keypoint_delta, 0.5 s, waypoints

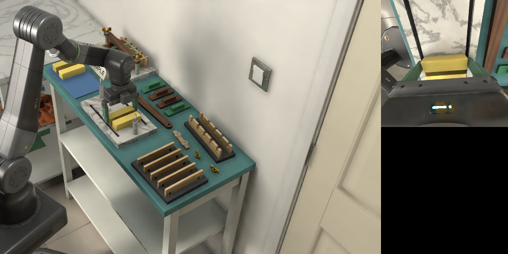R -171 1190 1390, 0 100 -1, 80 1 60, 110. Base. Camera 1234, 5 66 75, 100 -7 0

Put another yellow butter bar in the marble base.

R489467514499500499499500499 B500500500
